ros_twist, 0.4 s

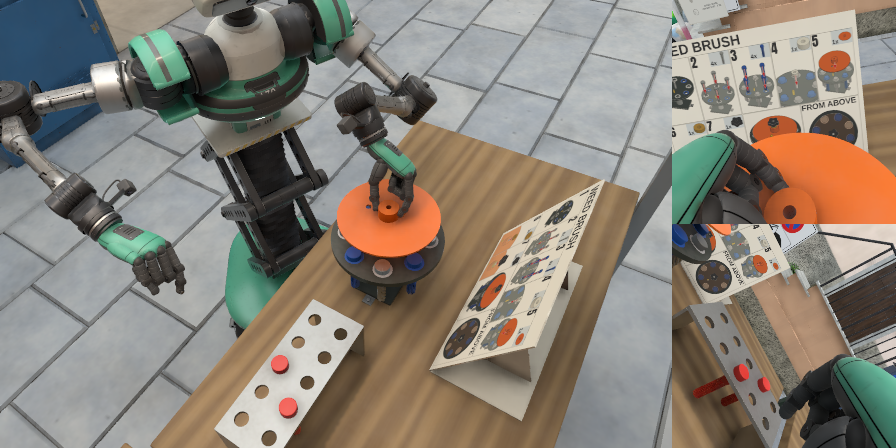R 475 -397 252, 48 -7 -87, 68 66 32, 27, tips 15 18 124, 15 76 125, 7 44 74, -10 40 66, -21 39 60. L 540 48 234, 26 -37 -89, -80 -60 1, 21, tips 15 -22 125, 15 -71 125, 6 -45 62, -10 -43 56, -22 -42 50. Base. Camera 1066 -374 966, -57 32 -76, 54 84 -5

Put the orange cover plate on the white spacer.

right_twist: {linear: {x: 0.000, y: 0.000, z: 0.000}, angular: {x: 0.00, y: 0.00, z: 0.00}}
right_gripper: {position: 0.027}
right_thumb: {thumb_x: 0.000, thumb_y: 0.000, thumb_z: 0.000}
right_index: {index_x: 0.000, index_y: 0.000, index_z: 0.000}
right_middle: {middle_x: 0.000, middle_y: 0.000, middle_z: 0.000}
right_ring: {ring_x: 0.000, ring_y: 0.000, ring_z: 0.000}
right_little: {little_x: 0.000, little_y: 0.000, little_z: 0.000}
left_twist: {linear: {x: -0.001, y: -0.001, z: -0.091}, angular: {x: 0.00, y: 0.00, z: 0.04}}
left_gripper: {position: 0.005}
left_thumb: {thumb_x: 0.000, thumb_y: 0.000, thumb_z: 0.000}
left_index: {index_x: 0.000, index_y: 0.000, index_z: 0.000}
left_middle: {middle_x: 0.000, middle_y: 0.000, middle_z: 0.000}
left_ring: {ring_x: 0.000, ring_y: 0.000, ring_z: 0.000}
left_little: {little_x: 0.000, little_y: 0.000, little_z: 0.000}
cmd_vel: {linear: {x: 0.000, y: 0.000}, angular: {z: 0.000}}
